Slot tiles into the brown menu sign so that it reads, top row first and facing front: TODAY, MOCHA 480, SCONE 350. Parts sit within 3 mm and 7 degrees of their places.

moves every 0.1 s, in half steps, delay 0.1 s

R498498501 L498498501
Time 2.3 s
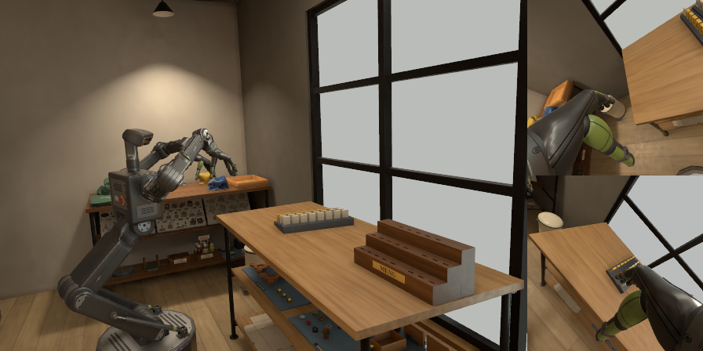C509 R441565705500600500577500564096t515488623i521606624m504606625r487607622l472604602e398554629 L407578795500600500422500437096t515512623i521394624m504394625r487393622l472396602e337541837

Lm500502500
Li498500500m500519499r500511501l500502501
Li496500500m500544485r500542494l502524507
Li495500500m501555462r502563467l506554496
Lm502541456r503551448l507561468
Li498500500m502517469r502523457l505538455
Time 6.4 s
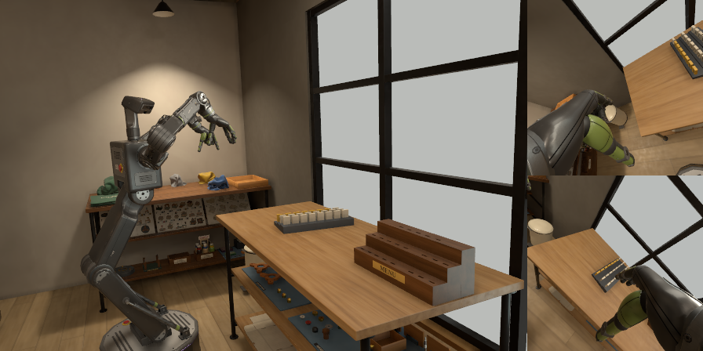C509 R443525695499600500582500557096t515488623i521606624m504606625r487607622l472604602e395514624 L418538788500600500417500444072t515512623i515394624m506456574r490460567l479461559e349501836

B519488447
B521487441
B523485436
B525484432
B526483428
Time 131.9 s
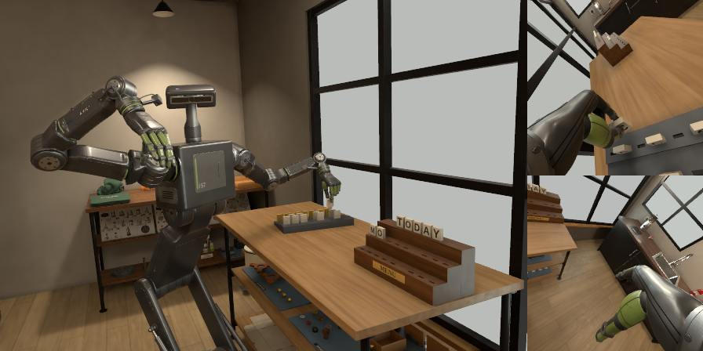C509 R422525503500600500579500439096t515488623i521606624m504606625r487607622l472604602e339516526 L573605717503600495457506590001t515466624i516444625m506455564r490458556l478459551e497576723

L521472402500468500500
L524472382498466501500
L526474368498464501500e517524472
L529476358500464500500e529516468
L532478349500462500500
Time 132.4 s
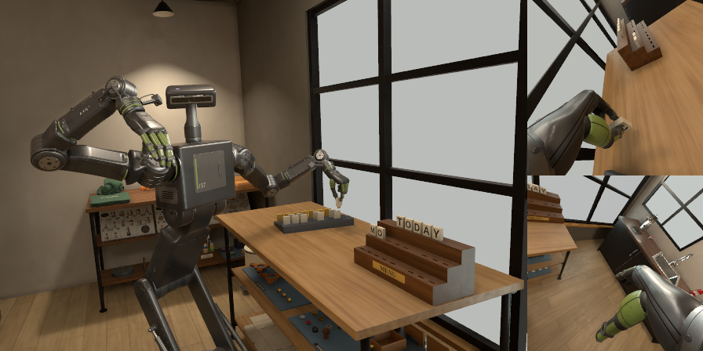C509 R422525503500600500579500439096t515488623i521606624m504606625r487607622l472604602e339515526 L580597686504600496431505572001t515466624i516444625m506455563r489458556l478458551e497583718

L532480346499460498500
L530484350499460498500
L531486354499462498500e578490434
L532488356499462498500e581504402
L532490353499460498500e577512372
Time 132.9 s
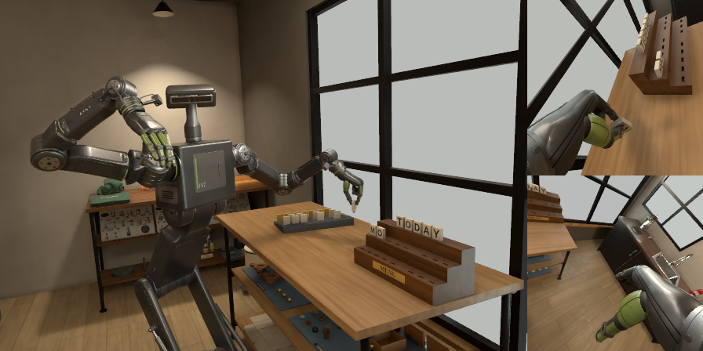C509 R422525503500600500579500439096t515488623i521606624m504606625r487607622l472604602e339515526 L588593645505600498410506543001t515466624i516444625m506455563r489458556l478458551e514581707

Re498496504 L531490352499460498500
L531490354499460498500e556494348
L530492360500460500500e543482350
L526494375502462499500
L521498392502464499500
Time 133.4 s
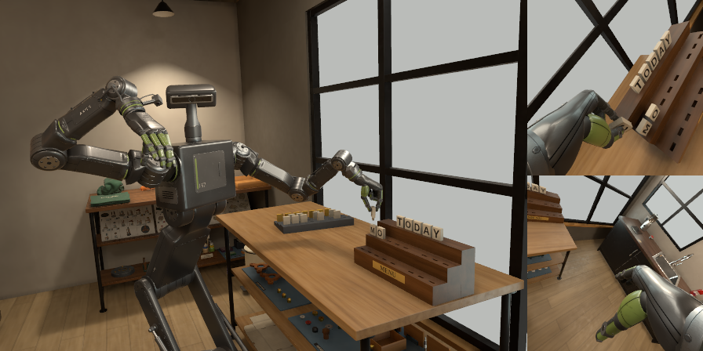C509 R423525502500600500579501439096t515488623i521606624m504606625r487607622l472604602e339515526 L597591604506600499400506507001t515466624i516444625m506455563r489458556l478458551e531580668

L518500411500466497500
L514504432502468499500
L511506452500470500500
L508508467500472500500
L506520481500476500500
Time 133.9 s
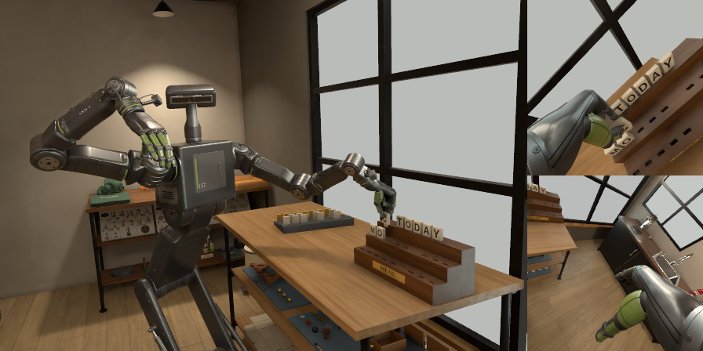C509 R422525502500600501579501439096t515488623i521606624m504606625r487607622l472604602e339515526 L601591583506600501403506477001t515466624i516444625m506455563r489458556l478458551e532572638

L503540490500478500500
L502548496500482500500
L500540500
L500526503499498498500
L498510504499498498500
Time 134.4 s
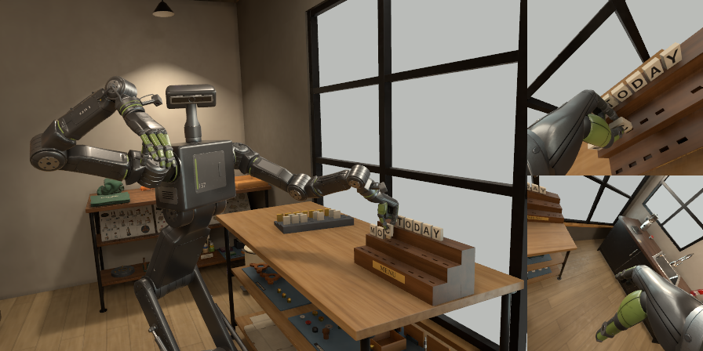C509 R423525502500600501579501439096t515488623i521606624m504606625r487607622l472604602e339515526 L601602580506600502408506462001t515466624i516444625m506455563r489458556l478458551e529571630

hold
L500498503
hold
L500498503500498497500
L498498504501496494500
L496502505501494494500
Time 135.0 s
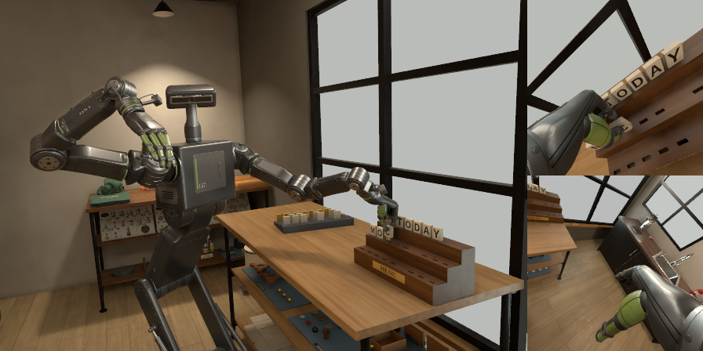C509 R423525502500600501579501439096t515488623i521606624m504606625r487607622l472604602e339515526 L601602581508600502408508461001t515466624i516444625m506455563r489458556l478458551e528572630

L499506506
L500510503
L500510503
L500510503
L500508503
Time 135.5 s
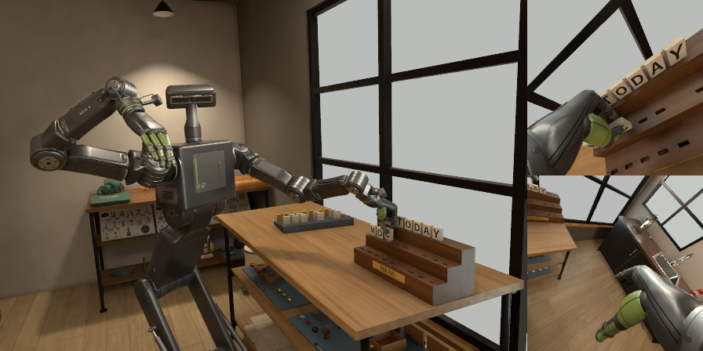C509 R423525502500600501579501439096t515488623i521606624m504606625r487607622l472604602e339515526 L601605581509600503409510459001t515466624i516444625m506455563r489458556l478458551e528573630

L498508504
L498506504
hold
hold
hold
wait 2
